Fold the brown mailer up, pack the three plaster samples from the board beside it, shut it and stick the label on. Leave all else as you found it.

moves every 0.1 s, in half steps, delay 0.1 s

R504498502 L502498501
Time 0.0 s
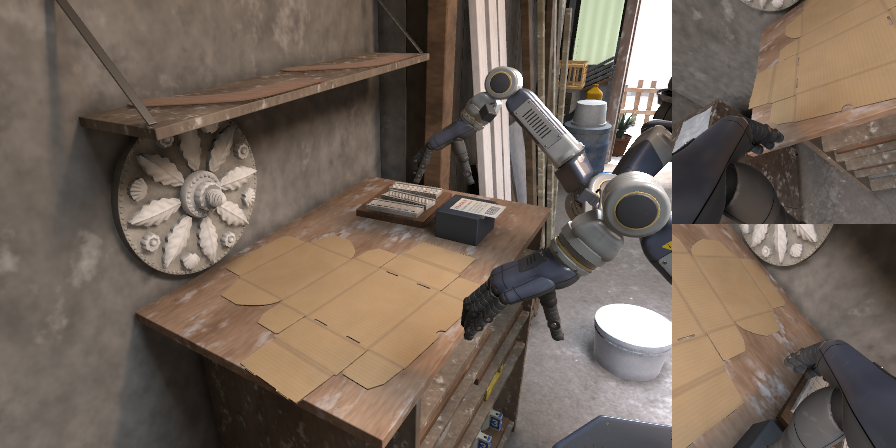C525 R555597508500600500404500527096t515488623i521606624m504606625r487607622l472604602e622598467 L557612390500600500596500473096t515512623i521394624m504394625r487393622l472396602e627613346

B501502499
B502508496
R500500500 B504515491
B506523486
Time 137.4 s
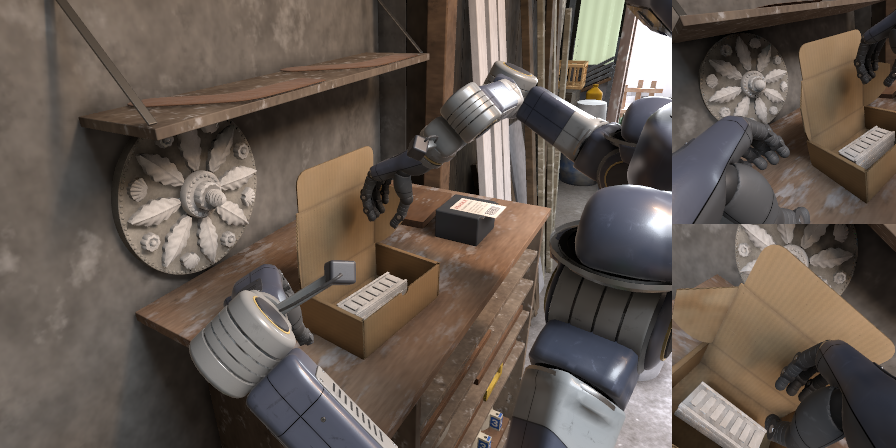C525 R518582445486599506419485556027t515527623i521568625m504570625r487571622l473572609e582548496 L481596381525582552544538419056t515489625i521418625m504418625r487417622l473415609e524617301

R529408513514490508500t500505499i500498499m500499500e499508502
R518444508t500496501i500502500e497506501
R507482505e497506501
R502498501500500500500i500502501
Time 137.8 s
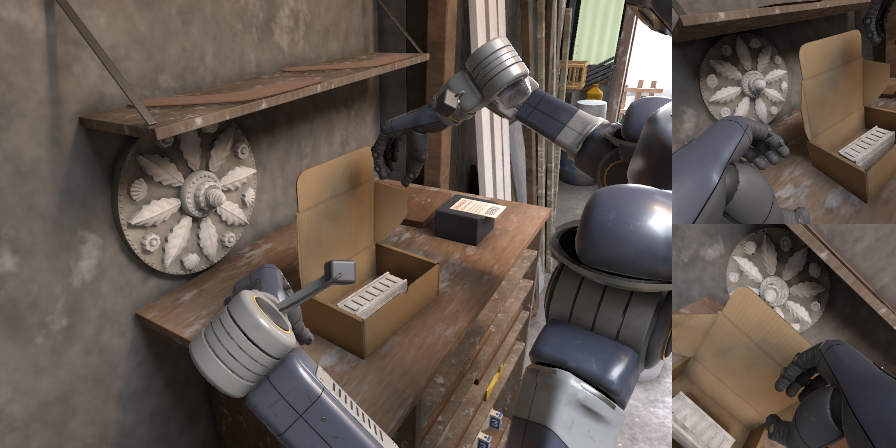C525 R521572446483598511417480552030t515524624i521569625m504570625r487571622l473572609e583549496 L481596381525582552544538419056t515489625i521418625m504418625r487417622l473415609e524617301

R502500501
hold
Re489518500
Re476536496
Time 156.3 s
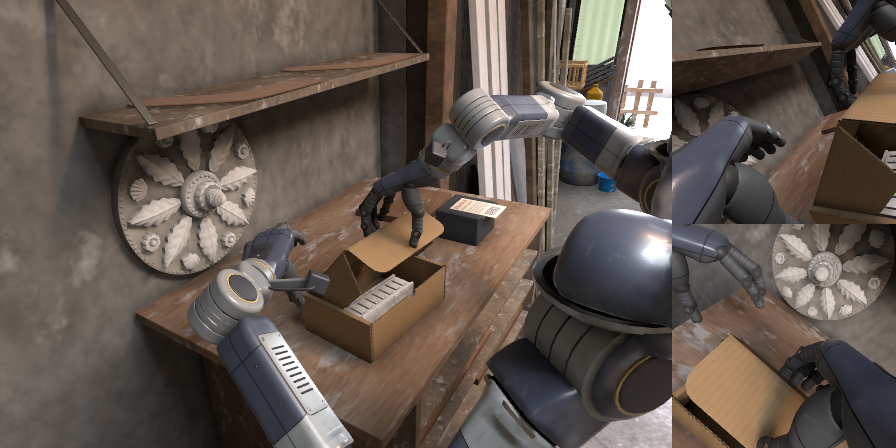C525 R518594433488599494413492548065t515507625i522587625m504587625r487588622l473586610e601556481 L477602420523581554499556417088t515505624i521401625m504402625r487401622l472402605e498617317

R505504498505500509500t500502500i499497500m500499500r500494500l499497499 L482512521466504507500
R505504498505500509500t500506500i499495500m500498500 L485512520466504507500
R506504496505500509500 L485512520468504508500
R505504498503500508500m500498500r500497500 L489514521468506508500e465436535
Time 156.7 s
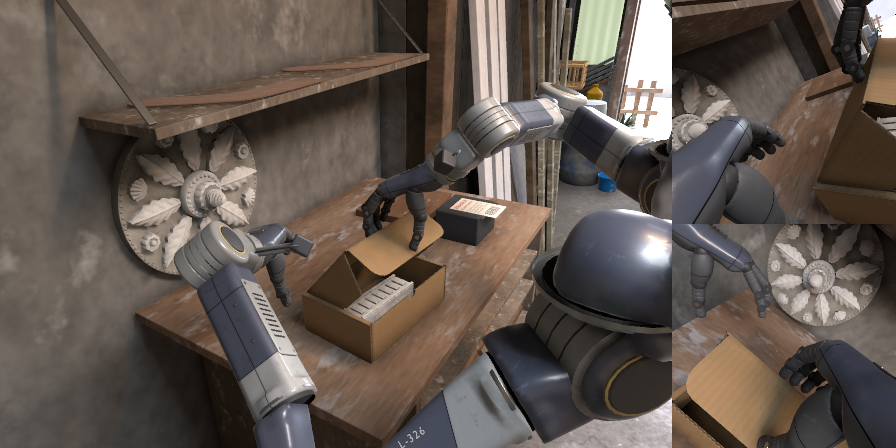C525 R518595432482598498413484548061t515509625i521586625m504585625r487582622l472583609e601556481 L473605424519593531493532406088t515505624i521401625m504402625r487401622l472402605e488604323

R505504498503500508500t500505499i500495500m500498500l500499500 L491516520466504507500
R508504497505500509500t500503499r500498500 L505530524475502507500
R508506497505500509500t500501500i500496500 L522554531488502503500
R508508497505500509500t500499500i500497500 L535572535
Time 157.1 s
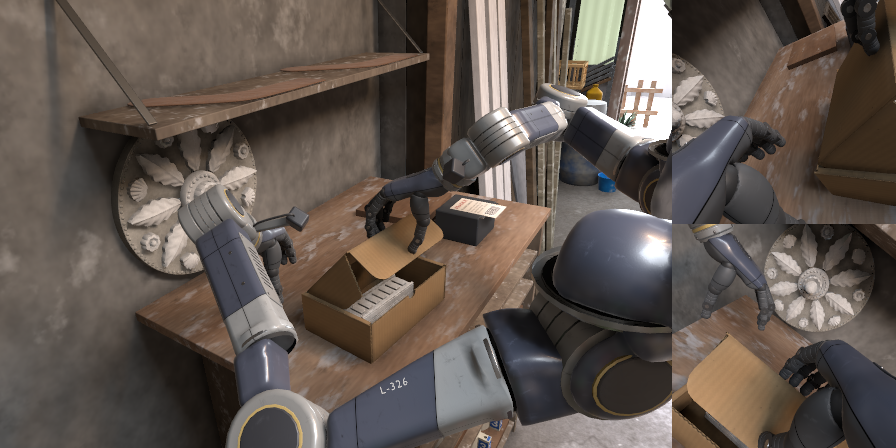C525 R519595432476597501414478547058t515511624i521585625m504584625r487580622l472582609e602557482 L472611428516598513490515402088t515505624i521401625m504402625r487401622l472402605e485597331

R508508497505500509500t500498500i500498500 L546576535e514540513
R509508495503500508500l500499500 L544556525
R509508495503500508500t499501500i500497500m500498500r500497500l500497500 L532526507
R507508494506500507500t499501500e496498498 L523508497
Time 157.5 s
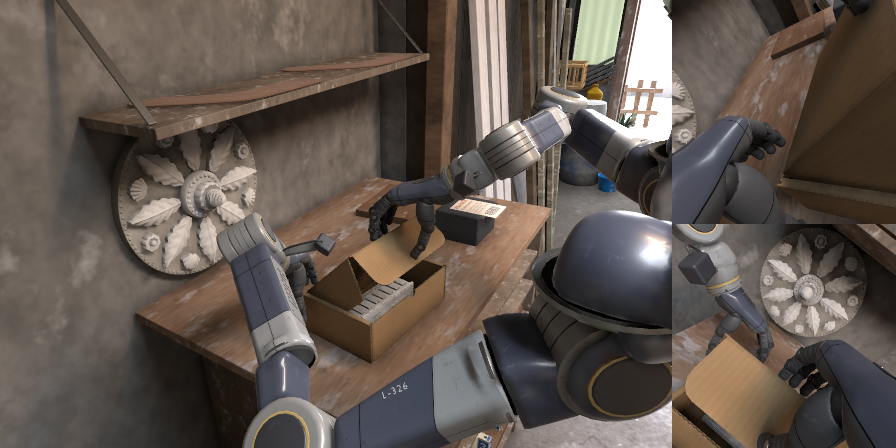C525 R520597431470595504416472547059t516509624i521584625m504584625r487579622l472581609e603558482 L481625434516598512490514401088t515505624i521401625m504402625r487401622l472402605e487604332

R507508494506500507500m500499500e498496499 L520504493
R506506496504500506500r500499500 L516502494
Rt500501500
hold
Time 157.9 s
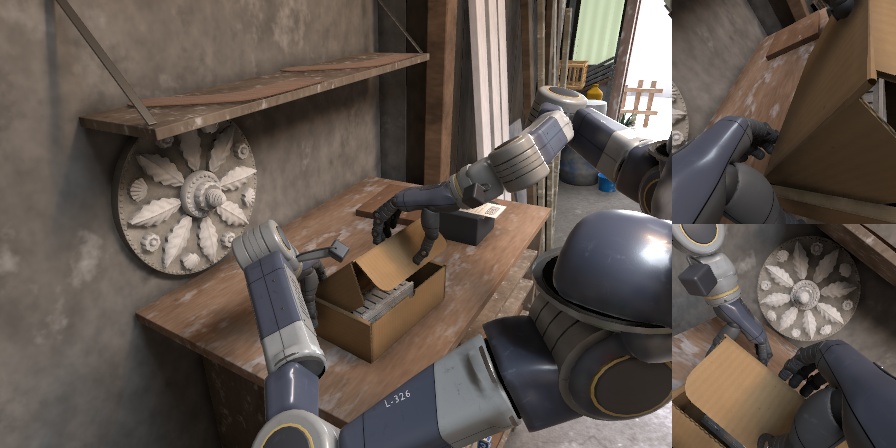C525 R521599431466594507417467546059t515509624i521583625m504582625r487578622l472579609e602558482 L484626433516598513490514402088t515505624i521401625m504402625r487401622l472402605e488606330

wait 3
L504498500
hold
hold
R502502501499500502500
R498510504502500505500
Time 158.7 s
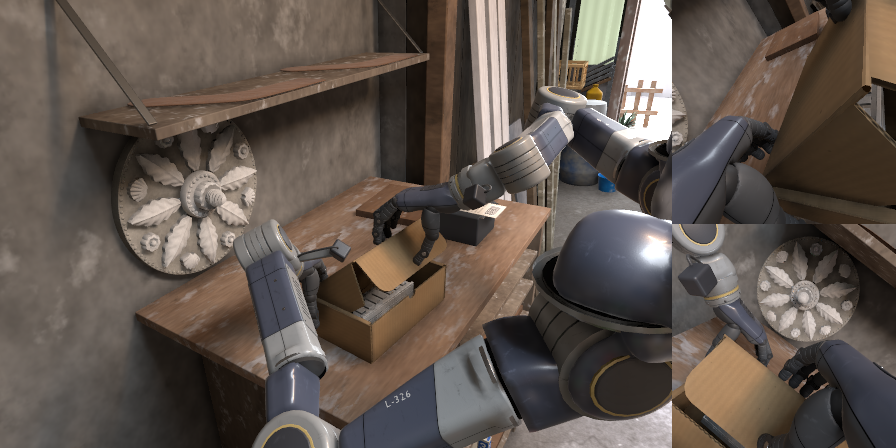C525 R521599431466594507418467546059t515508624i521583625m504582625r487578622l472579609e602558482 L485626433516598512490514402088t515505624i521401625m504402625r487401622l472402605e488606330

R494520508505500509500
R491526511506500511500i500499500 Li500501500
R488528512506500511500
R486524513501500503500 L503498499
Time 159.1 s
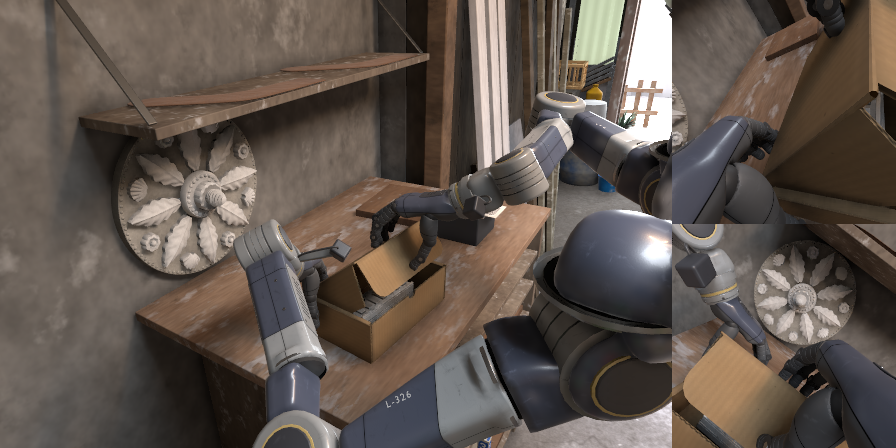C525 R519603433460591510420460544059t516508624i521582625m504582625r487578622l472579609e602562483 L485626433516598512490514402088t515505624i521401625m504402625r487401622l472402605e488606330

R480520516497500492500e503504503
R478518517493500486500e502494501
R480516517490500483500e502498501 L503500499
R487508510t499502500
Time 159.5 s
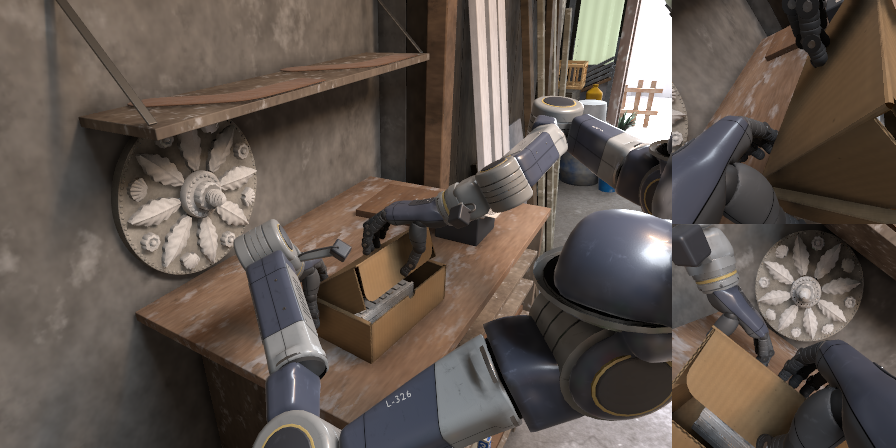C525 R515607436466594507417467546060t516507624i521582625m504582625r487577622l472579609e603562483 L485626433516598512490514402088t515505624i521402625m504402625r487401622l472402605e488606330

R496504505499500497500 Li501500500
hold
L503498499
R503502499500500500500t499502500
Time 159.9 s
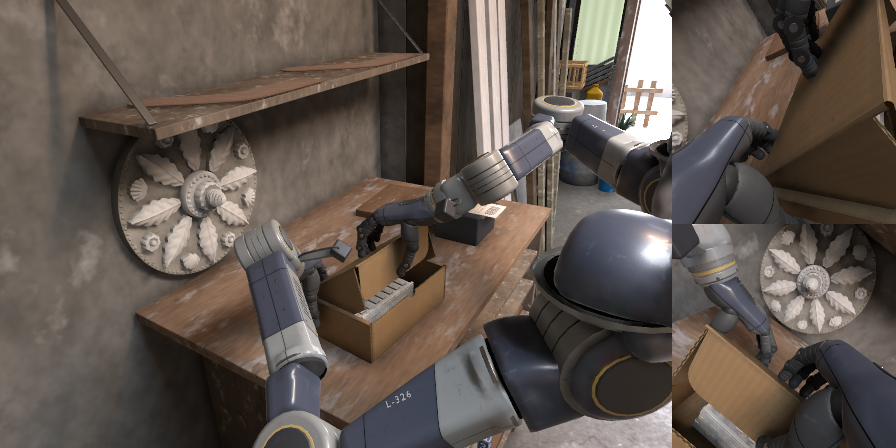C525 R514608437470595505416471546060t516507624i521582625m504582625r487577622l472579609e603562483 L485626433516598512490514402088t515505624i521401625m504402625r487401622l472402605e488606330

R503508497499500497500t500501500
R507516494t500499500i500501500m500501500r500501500l500501500
R512520492t500499500i500501500m500502500r500502500l500502500
R513522490500498500500r500501500
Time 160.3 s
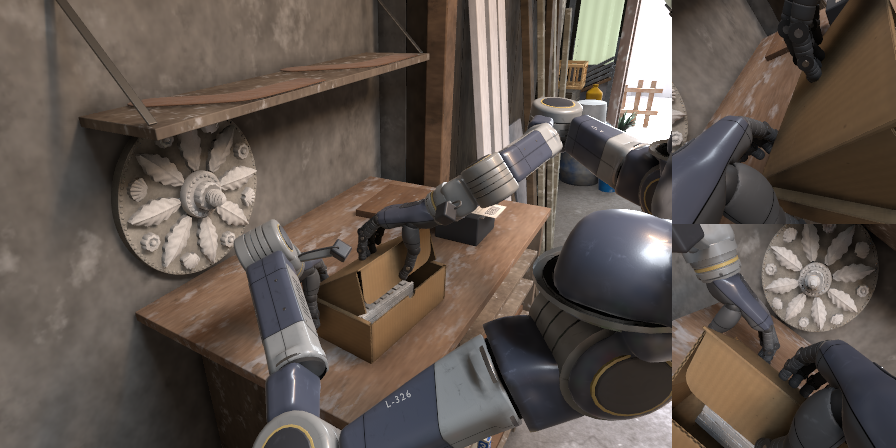C525 R515610436470595505416471546067t517502624i521585625m504585625r487580622l472580609e602563483 L485626433516598512490514402088t515505624i521401625m504402625r487401622l472402605e488605330

R514520488
R516518487500500500500t499498500i500506500m500506500r500506500l500506500
R514514488498500499500t498495500i500511500m500510500r500516499l500515498
R510510491t498495500i500510500m500509500
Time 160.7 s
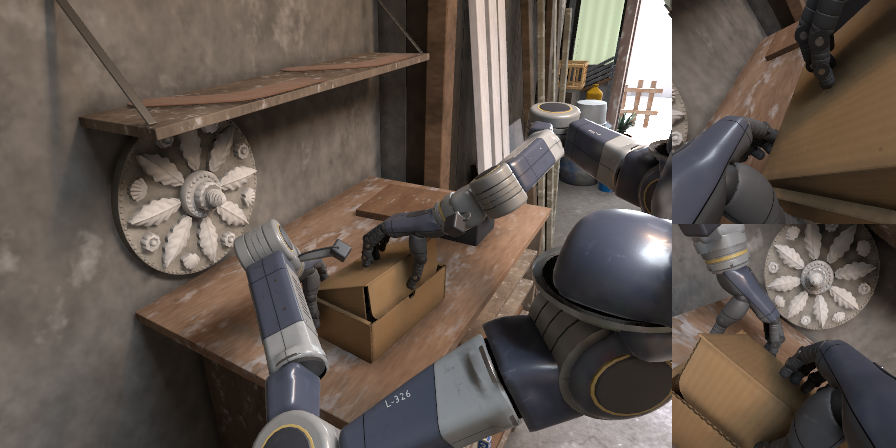C525 R518613434470595505416471546081t516498624i521594625m504594625r487592622l472591608e602566483 L485626433516598512490514402088t515505624i521401625m504402625r487401622l472402605e488606330

R509506495497500497500t498498500i500506500m500506500r501513499
R509504495t500502500r500502500e502492501
R509504495499500497500r500498500e500496500 Li500501501
R509506493498500495500i500498500m500498500r500496500e498500499
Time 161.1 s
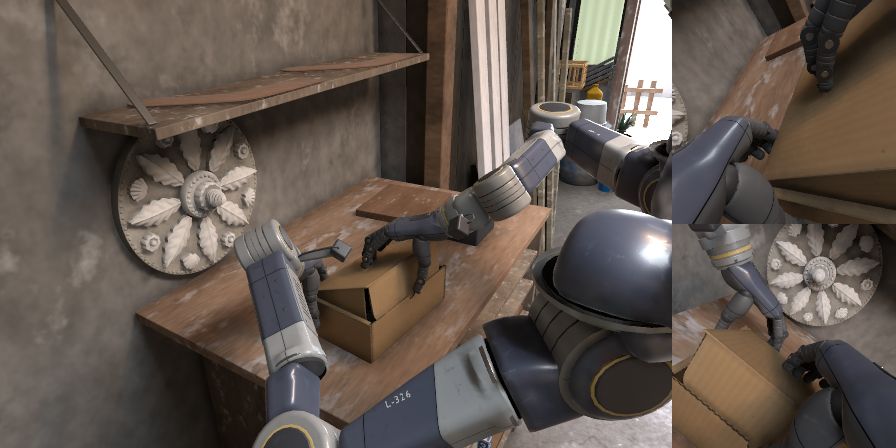C525 R519614433471596504416473546086t515499624i521600625m504600625r487596621l472595607e602565483 L485626433516598512490514402088t515505624i521401626m504402625r487401622l472402605e488605330

R511514489493500486500i500496500m500496500e497500501
R514524488489498480500i500495501m500494501e496504498
R513532490492498483500i500495501m500493501r500498501e494510498
R510534491494500489500i500496501m500491501r500499501e494516499
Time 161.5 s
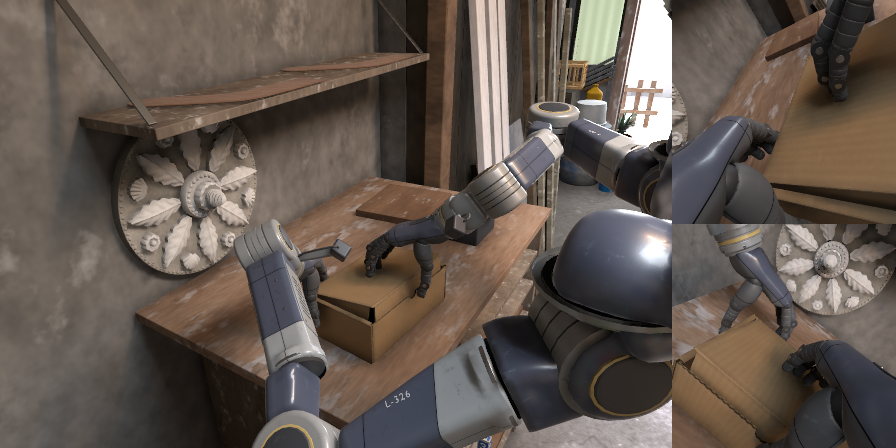C525 R521618432481598499413483547083t515499624i521595625m504600625r488595621l472595607e601566483 L485626433516598512490514402088t515505624i521402626m504402625r487401622l472402605e488606330

R507522494i500498500m500490500e499510502 Li501501500
R506514496m500490501e498508499 Li501501499
Rm500488502e498510499
Ri500501500m500487502
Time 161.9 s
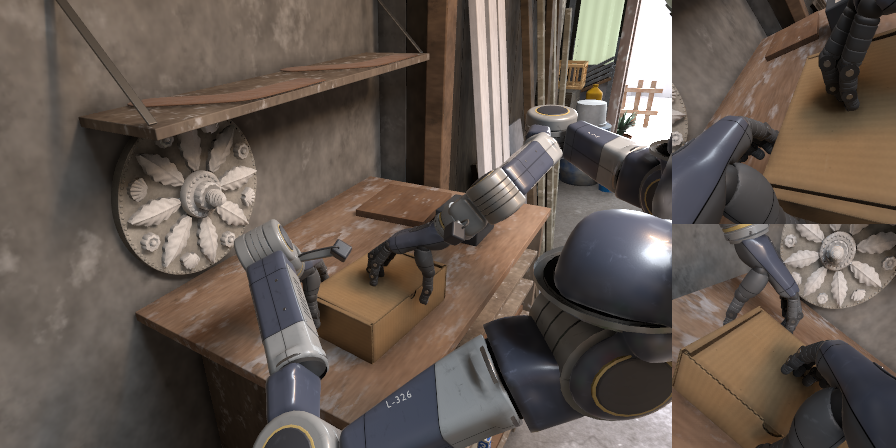C525 R521619431481598499413484547082t515499624i521593625m504599624r488594622l472595607e601567483 L485626433516598512490514402087t515505624i522403625m504402625r487401622l472402605e488605330

R506506496t500506500i500496500m500490501r500497500l501491502 L499494497
R509478499t500514500i500488500m500486501r500489500l501482502 L481470488499498502500
R513446505497500497500t500514500i500488500l500483501e519464502 L463444475t500496500i499506500m500504500r500503500l500501501
R509438515504504506500t500512500i500488500m500488500r500489500l500488500 L473428462501502503500t500488500i499514500m500512500r500511500l500508503
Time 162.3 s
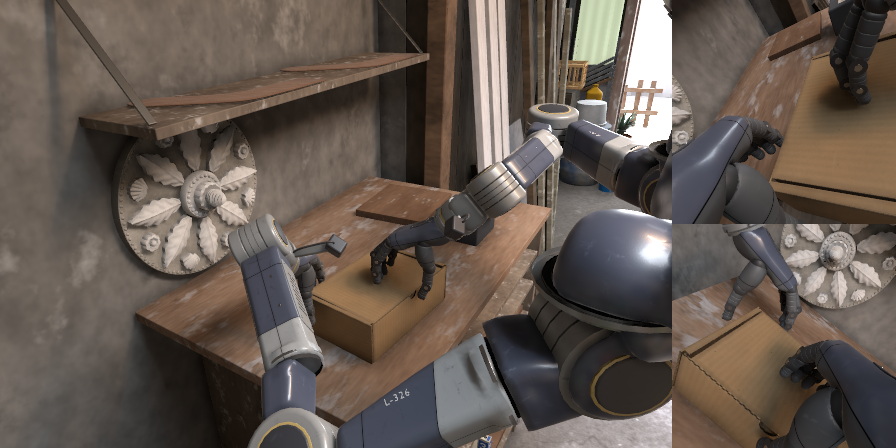C525 R522612433481598499414484548056t515512624i521582625m504586626r488584622l472577609e603563483 L479618429515598512490514401082t515502625i521406625m504404625r487403622l472402606e487602329

R505452519510508513500t500510500i500488500m500488500r500488500 L495426450500508504500i499514500m500512500l500509504
R500466526514512517500t500509500i500490500m500488500r500488500l500497500 L516440437498516510500t500490500i500513500m500512500r500511499l500512502e493470466
R495476533516514520500t500503500m500495500r500494499 L529456427496524514500t500490500i500513500m500512500r500511500l500511500e498478458
R495480533516514520500t500502500m500495500r500496499 L537464424497528516500t500490500i500512500m500512500r500512500l500510499e503486458
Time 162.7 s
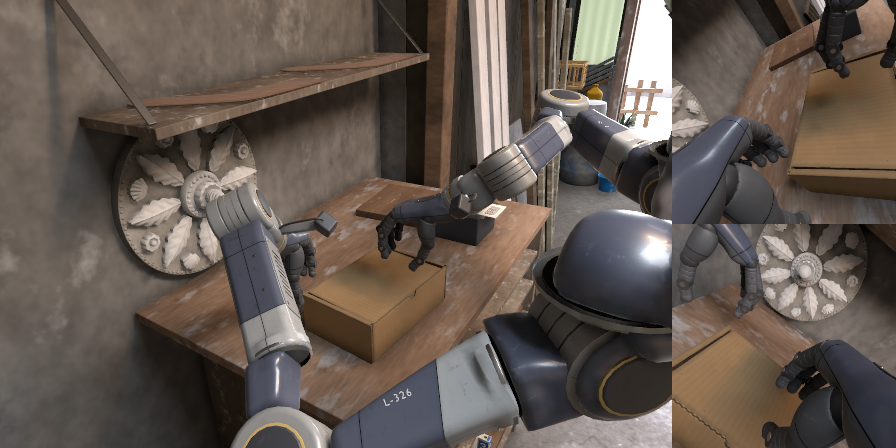C525 R521605439469594511421468553036t515521624i521571625m504574625r488572622l472573609e605559483 L483606415508599510476511404050t515488625i521425625m504421625r487419622l473420609e485596322

R497480532516512520500t500502500i500499500m500496500 L537468429497526516500t500490500i500512500m500512500r500512500l500510500e505490463
R498486519510506513500t500504499i500497499m500498499r500499500 L524482454498516510500t500491500i500511500m500512500r500512500l500512500e503494477
Rt500502500i500499500m500499500 Lt500490500i500504500m500512500r500512500l500512500
R502500501t500504500i500498500m500498500 Lt500489500i500505500m500505500r500505500l500505500
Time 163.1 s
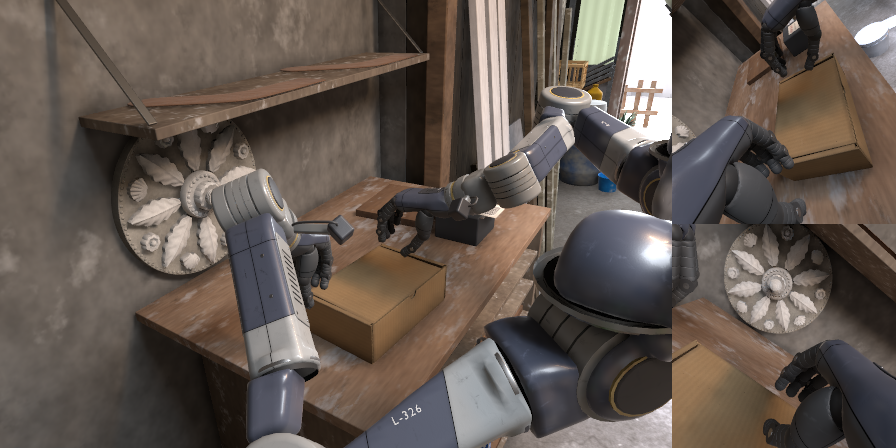C525 R520603443463591518426459554031t515524624i521569625m504571625r488571621l472573609e605558483 L486603407502600509466509407025t515476625i521436625m504436625r487434622l473434609e486595316

Rt500509498i500495499m500496499 Li500501500m500502500r500506500l500504500
Rt499499500i500501500m500499500 Lt501492498i500507499m500503499
Rm500501500 Lt500497500i500502500m500503500
Lt500494498i500502499m500502499
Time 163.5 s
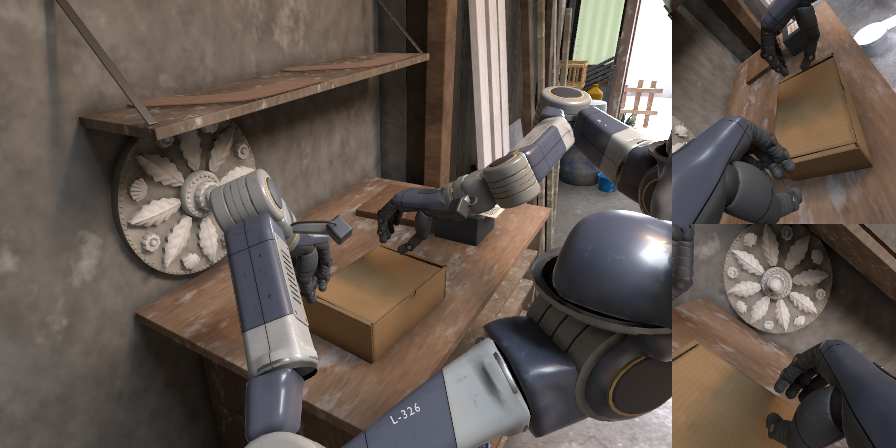C525 R520603443463591518426459554029t515525624i521569625m504569625r488571621l472573609e605558483 L486603407503600508466509406013t516468624i521440625m504439625r487438622l473436609e486595316

R504500500t500498501 L504498500t501486496i500505498m500503499
R504500500 Lt500498500i500501500m500501500
L503498499t500497499i500502500m500501500
Lt499508503i500496502m500498501
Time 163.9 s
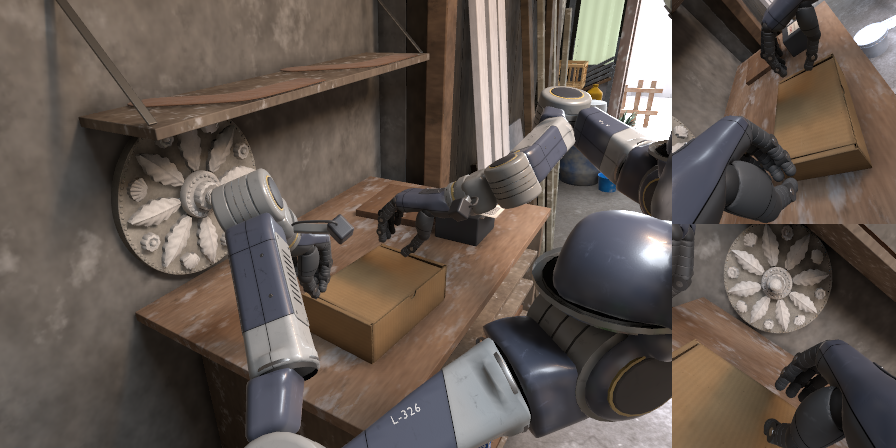C525 R521603443463591518426459554031t515523624i521570625m504570625r488571621l472573609e606558483 L486603407503600508466509406005t516462623i521442624m504440625r487438622l473436609e486595316

hold
B500499496
Lt500502500i500499500 B499496485
B498492470
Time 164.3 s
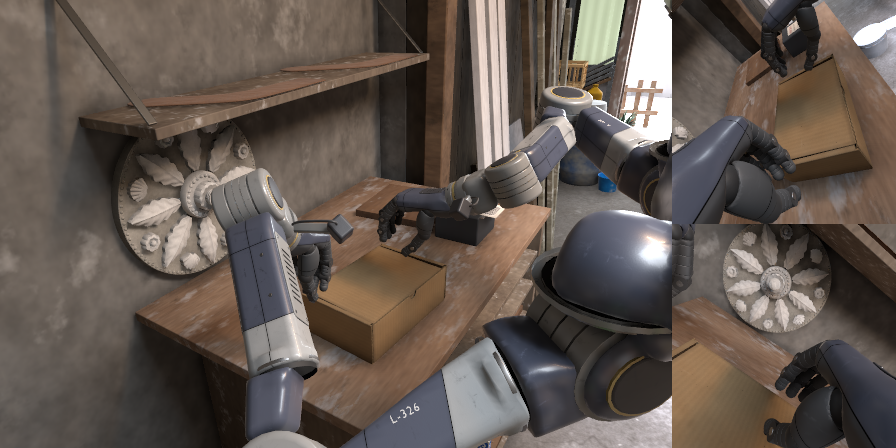C525 R524603446464591520428459556031t515524625i521570625m504570625r488571621l472573609e608558483 L488603411503600509463509408013t515467624i521439626m504439625r487438622l473436609e486595319

B497488455
B496485443
B495483436
B495482432
